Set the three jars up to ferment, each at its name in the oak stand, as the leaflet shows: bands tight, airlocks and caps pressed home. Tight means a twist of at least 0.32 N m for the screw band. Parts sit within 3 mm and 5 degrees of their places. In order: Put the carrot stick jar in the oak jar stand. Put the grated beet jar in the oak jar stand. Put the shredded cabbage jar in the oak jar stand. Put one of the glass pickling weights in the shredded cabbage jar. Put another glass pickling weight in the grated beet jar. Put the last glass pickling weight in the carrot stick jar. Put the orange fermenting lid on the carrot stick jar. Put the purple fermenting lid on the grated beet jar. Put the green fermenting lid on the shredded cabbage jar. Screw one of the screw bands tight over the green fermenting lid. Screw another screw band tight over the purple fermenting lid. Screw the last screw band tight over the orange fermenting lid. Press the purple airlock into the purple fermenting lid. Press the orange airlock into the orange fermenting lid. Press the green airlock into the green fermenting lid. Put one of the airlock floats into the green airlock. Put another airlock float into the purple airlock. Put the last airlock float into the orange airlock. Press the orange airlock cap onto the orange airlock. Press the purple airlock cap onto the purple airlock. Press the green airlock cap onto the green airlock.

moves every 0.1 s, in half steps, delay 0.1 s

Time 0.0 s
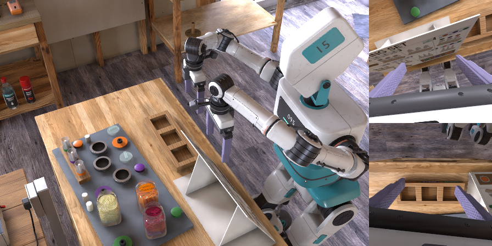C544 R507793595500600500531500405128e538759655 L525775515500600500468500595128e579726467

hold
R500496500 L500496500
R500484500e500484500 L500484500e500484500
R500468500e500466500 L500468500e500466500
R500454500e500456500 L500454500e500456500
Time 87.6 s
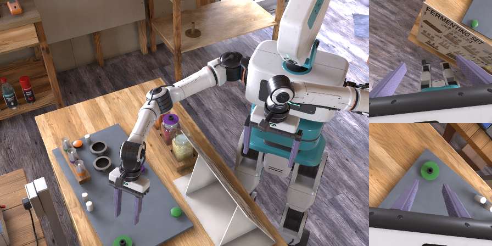C544 R445816467486595472412501548062e475761558 L560750479500600500409500542128e633701486

R482502465496510506500
R489498485
hold
hold
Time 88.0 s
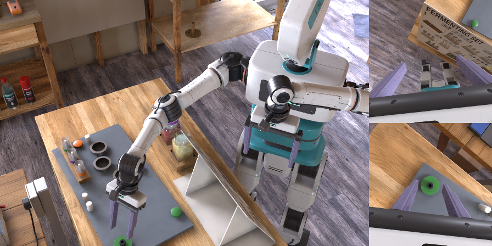C544 R442817458482594472417500555062e482759547 L560750479500600500409500542128e633701486

hold
hold
hold
R498502502
hold
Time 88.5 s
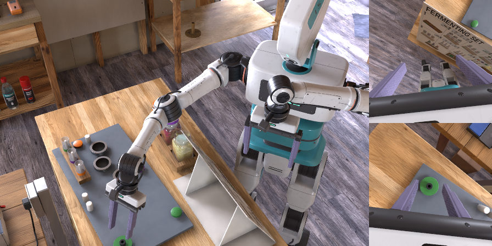C544 R442817458481594471417500555062e482759547 L560750479500600500409500542128e633701486

hold
hold
hold
Re496484500
Re496472500
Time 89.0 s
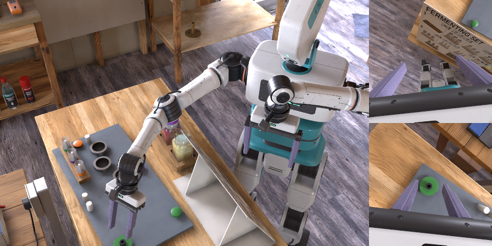C544 R442817458481594471416500555062e482759547 L560750479500600500409500542128e633701486

Re496474500
Re496470500
Re496460500
Re494450500
Re496440500
Re496430500
Re496426498
Re496426498
Re496426498
Re496426498
Re496426498
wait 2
R500508500500500500476
R502518500
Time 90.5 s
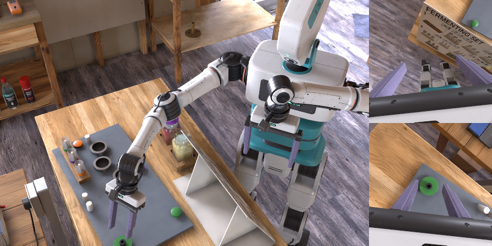C544 R441817458481594471416500555062e481757548 L560750479500600500409500542128e633701486

R502532500
R502540500
R500550500
R500556500
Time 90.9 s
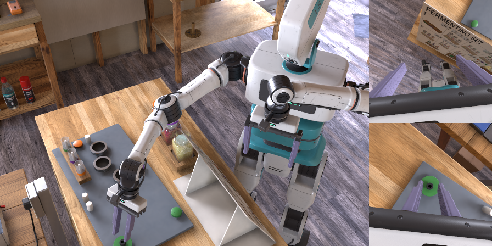C544 R442825458481594471416500555038e482760548 L560750479500600500409500542128e633701486

R500546500
R500530500
R500512500
hold
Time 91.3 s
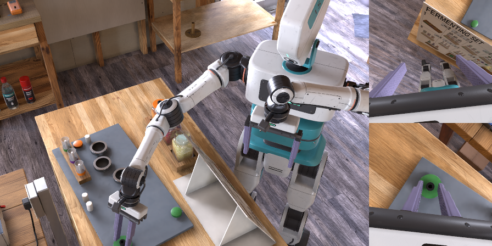C544 R442834458481594471416500555038e484764547 L560750479500600500409500542128e633701486

hold
R500500500500500500462
hold
hold
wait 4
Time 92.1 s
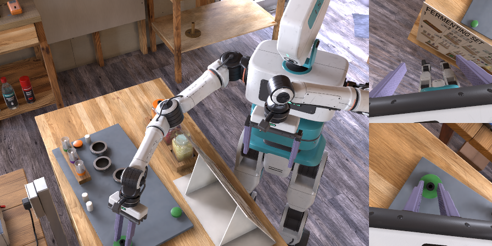C544 R442834458481594471416500555023e484764547 L560750479500600500409500542128e633701486

hold
R500494500
R500484500
R498476500
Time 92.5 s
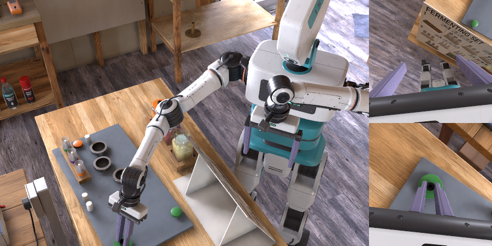C544 R442833458481594471416500555020e484764547 L560750479500600500409500542128e633701486

R500474500
R500480500
hold
hold
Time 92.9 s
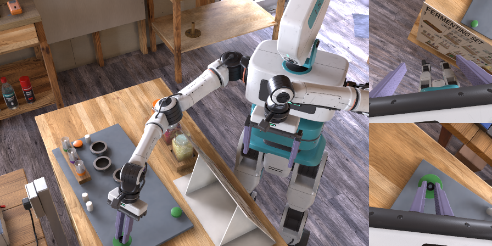C544 R442828458481594471416500555020e483762547 L560750479500600500409500542128e633701486

hold
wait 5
R505494516500496500500
R512488535500488500500
R518480561500480498500
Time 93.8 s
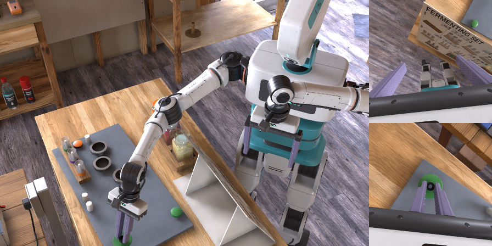C544 R442828459481594471416500554020e481762549 L560750479500600500409500542128e633701486

R525472582500474498500
R528468594500472498500
R528468596502470498500
R528468594502470498500
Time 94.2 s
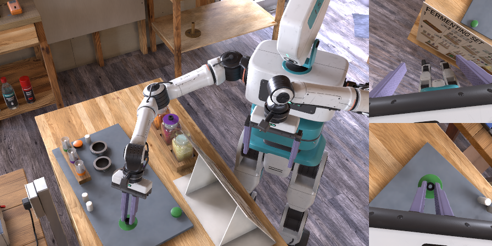C544 R447822475486594468408499538020e470762571 L560750479500600500409500542128e633701486

R530470594502470498500
R530470594502470498500
R528468594502468498500
R528468596502468496500
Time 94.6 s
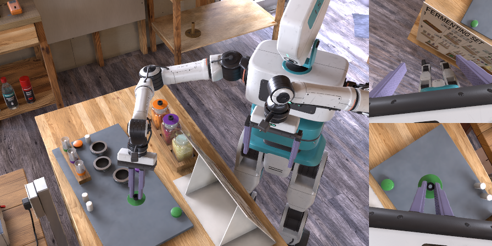C544 R454815496493594466401499517020e465758594 L560750479500600500409500542128e633701486

R528468594500470496500
R530470594500470498500
R535468592502470500500
R541466591502470498500
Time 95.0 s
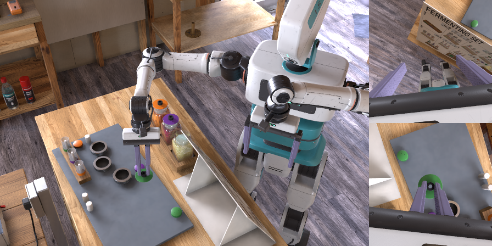C544 R460809517501594465400499494020e467751615 L560750479500600500409500542128e633701486

R547466587502470498500
R553468583500470498500
R559470580500468498500e542472571
R565478578502468498500e544480567
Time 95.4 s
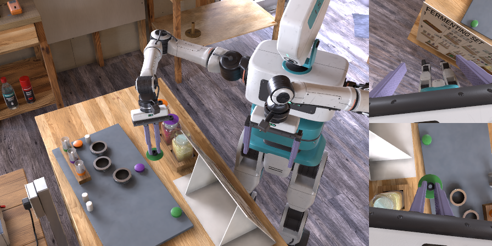C544 R470801536509594467404499472020e475743633 L560750479500600500409500542128e633701486

R570486574502470498500e546484561
R574496571500470498500
R574504567500470498500
R559506552502476498500
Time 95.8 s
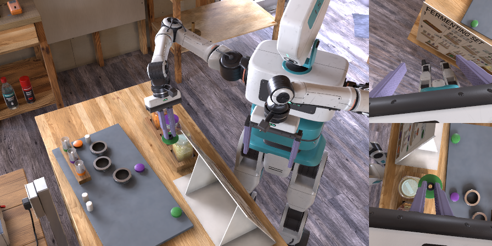C544 R485798553516594470413499451020e486739647 L560750479500600500409500542128e633701486

R540504532500484498500
R519502515500492498500
R506500504
hold
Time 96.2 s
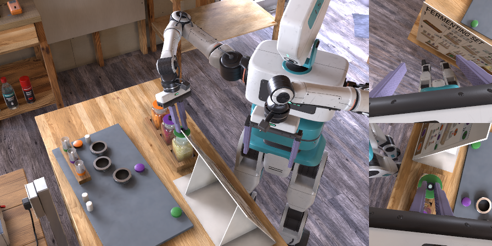C544 R494799561520594472420499441020e493737654 L560750479500600500409500542128e633701486

hold
R500506500
R502512502
R500518502
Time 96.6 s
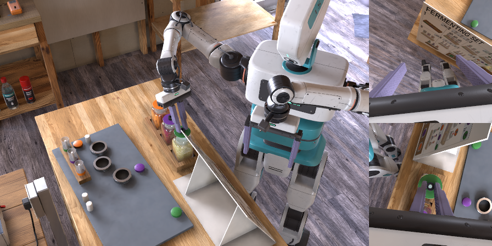C544 R495800561520594473420500440020e493737653 L560750479500600500409500542128e633701486

R500520500
R500518500
R500512500
R500506500
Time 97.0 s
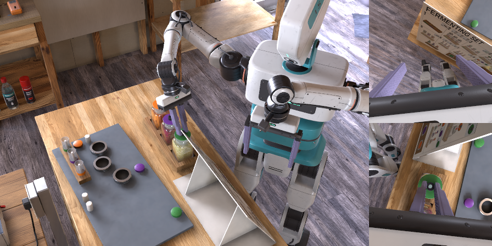C544 R495804561520594472420500441020e493736654 L560750479500600500409500542128e633701486

R500502500
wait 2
R500502500500500500515
R500502500500500500512
hold
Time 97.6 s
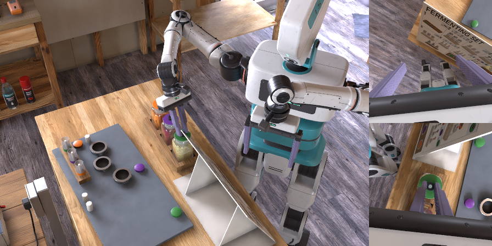C544 R495805561520594472420500441020e493736654 L560750479500600500409500542128e633701486

hold
R500496500
R500490500
R498480500
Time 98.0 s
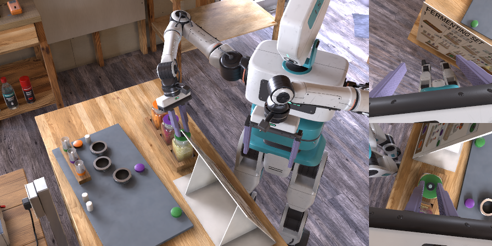C544 R495804561520594472420500440032e493736654 L560750479500600500409500542128e633701486

R498470500
R492464498502494502500
R482464495506482504500
R463476488508474504500
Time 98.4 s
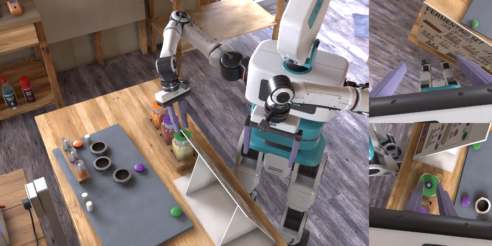C544 R493797561520594474422499438032e492736653 L560750479500600500409500542128e633701486

R437496480508470506500
R419514475508466508540
R409526473507462510540
R410538469507460512540
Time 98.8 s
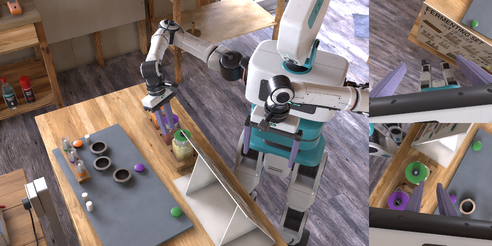C544 R479797556520597484439500421032e481740642 L560750479500600500409500542128e633701486

R414552465507460512540
R418562463505462514540
R420564461505462514540
R422564459503460516522
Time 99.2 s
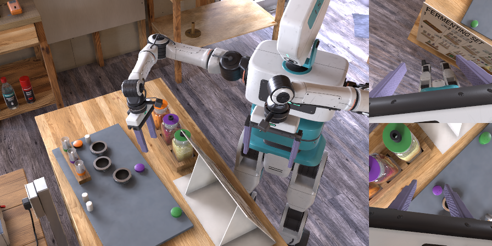C544 R461809548516599494466500406080e471746626 L560750479500600500409500542128e633701486

R422566457503460516500
R420566457501462516500
R420564457499462516500e488524437
R432556464499466516500
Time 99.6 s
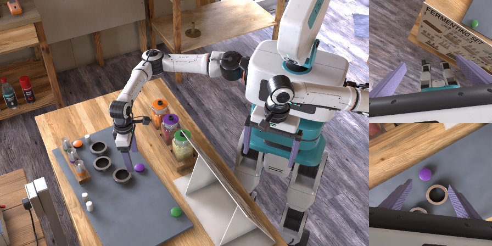C544 R444823539507600500495500400092e467754611 L560750479500600500409500542128e633701486

R450540471499474512500
R469524482500484508500
R484510493
hold
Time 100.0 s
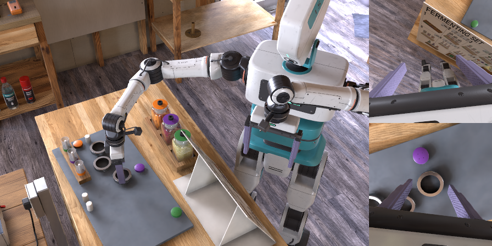C544 R435830534501600501512501401092e466758602 L560750479500600500409500542128e633701486

hold
hold
R502504500500500500497
R504512502
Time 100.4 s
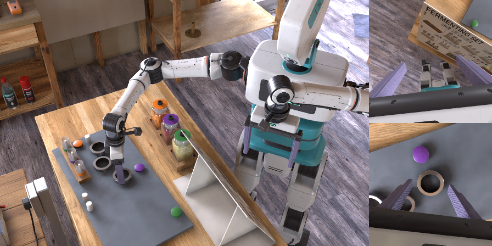C544 R434831534500600500512500401092e466758602 L560750479500600500409500542128e633701486

R502522502500500500507
R500528500
R500524498
R500514500
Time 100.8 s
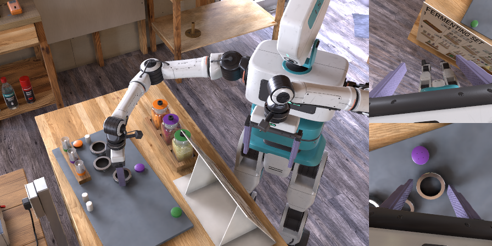C544 R435835534500600501512500401089e466759602 L560750479500600500409500542128e633701486

R500506500
R500502500
hold
R500500500498500500460
R500500500498500500460
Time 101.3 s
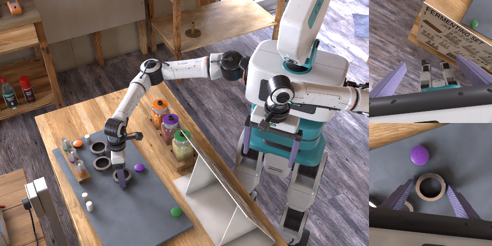C544 R435837534500600500512500401089e466759601 L560750479500600500409500542128e633701486

R500500500500500500460
R500500500500500500460
R500500500500500500490
R500500500500500500490
R500494500500500500490
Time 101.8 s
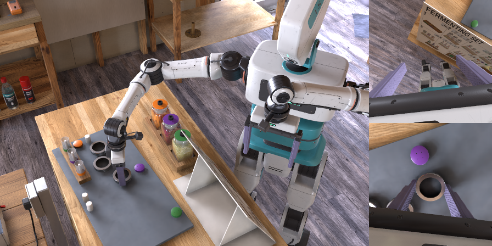C544 R435837534500600500512500401070e466759602 L560750479500600500409500542128e633701486

R500484500
R500476500
R500474500
R500480500
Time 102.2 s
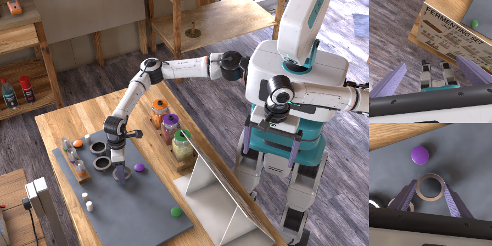C544 R435834534500600500512499401070e466759602 L560750479500600500409500542128e633701486

hold
hold
hold
R514488507502490500500
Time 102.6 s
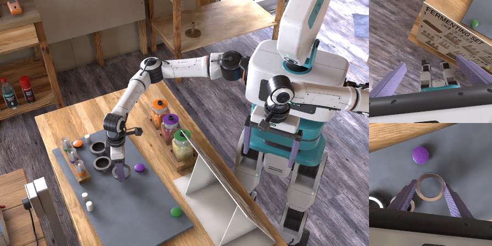C544 R435831534500600500512500401070e466758602 L560750479500600500409500542128e633701486

R529474514500480500500
R549458523500466500500
R564444530500454500500
R574438532500448500500
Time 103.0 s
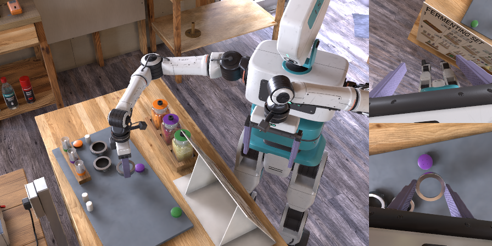C544 R441826537500600500526500404070e466755608 L560750479500600500409500542128e633701486

R576436533502446498500
R576436533502446496500
R574436534502446498500
R574438534500446498500
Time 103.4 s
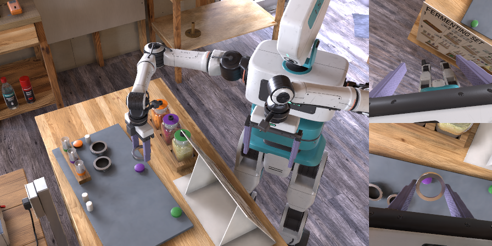C544 R457812544499600500562500422070e468750618 L560750479500600500409500542128e633701486

R578440535502446498500
R582452535502444498500
R586468537502444498500
R590488539500446498500
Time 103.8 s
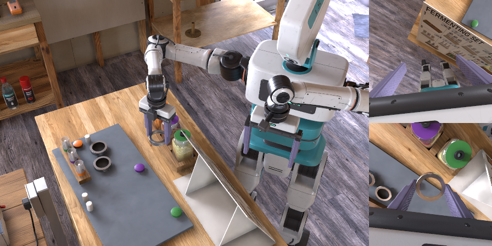C544 R474800552499600500588501453070e471746626 L560750479500600500409500542128e633701486

R588504539500450498500
R570510530502460496500
R547508521502472496500
R523504509500486498500
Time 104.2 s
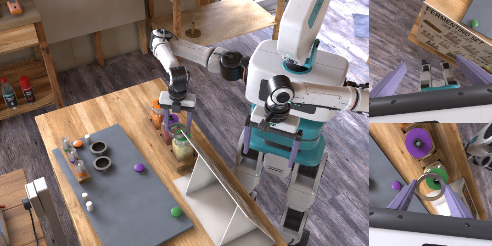C544 R492799560499600500599501488070e474744632 L560750479500600500409500542128e633701486

hold
hold
hold
hold
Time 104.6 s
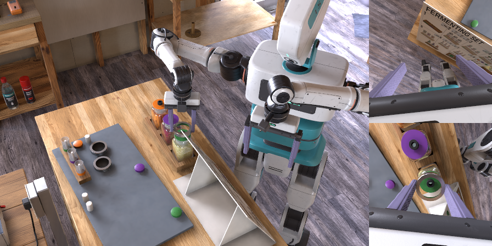C544 R495800561500600500600500494070e475743633 L560750479500600500409500542128e633701486

R500510500
R500520502
R500522502
R500520500
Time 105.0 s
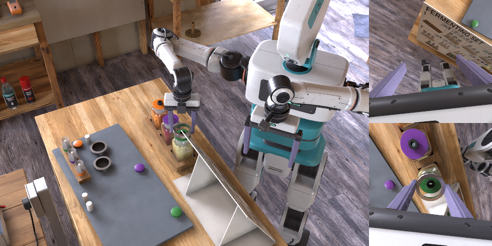C544 R495802561500600500600500494070e475743633 L560750479500600500409500542128e633701486

R500518500
R500516500
hold
hold
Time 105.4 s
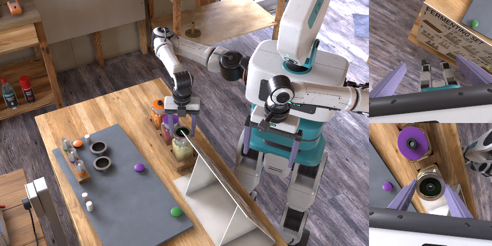C544 R495806561500600500600500494070e475743634 L560750479500600500409500542128e633701486

hold
R500506500500506500500
R500512500500520500500
R500510500500554500500
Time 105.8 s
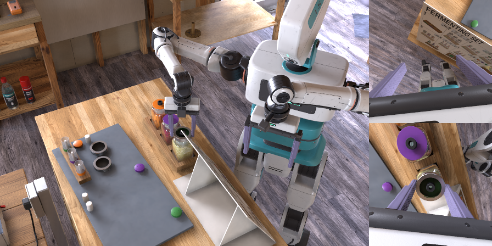C544 R495807561500600500600500492070e475743634 L560750479500600500409500542128e633701486

R500504500500588500500e498506498
R500504500500604500500
R500504500500608500500
R500504500500608500500
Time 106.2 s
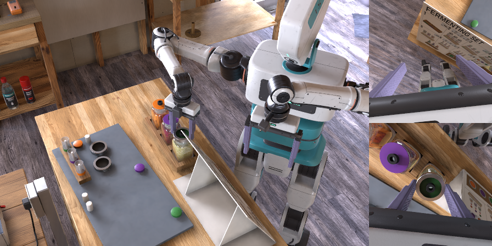C544 R495808561500600500580500440070e475743634 L560750479500600500409500542128e633701486

R500504500500608500500
R500504500500608500500
R500504500500608498500
R500504500500608498500
